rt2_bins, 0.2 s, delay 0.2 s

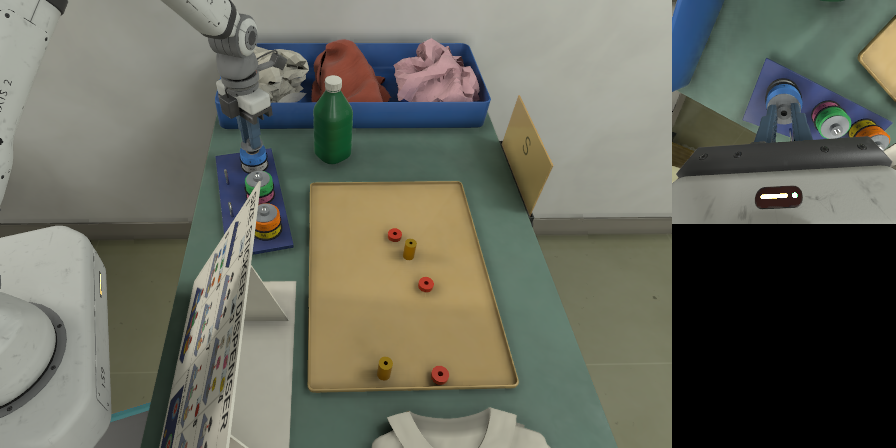R 466 413 81, 2 -4 -100, 43 -90 4, 18. Base. Camera 365 -398 720, 22 62 -75, 95 -32 1

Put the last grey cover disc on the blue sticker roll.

0 129 127 124 134 131 128 224 128 128 128
